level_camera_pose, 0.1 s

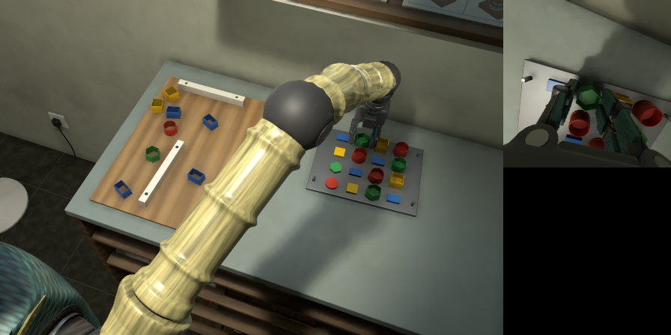R 333 1048 840, 0 100 1, 96 0 -29, 44. Base. Camera 1091, 1 82 57, 100 -1 0
R583762460500600501596500471044 B500500500

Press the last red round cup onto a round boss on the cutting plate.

R584762460500600501596500471044
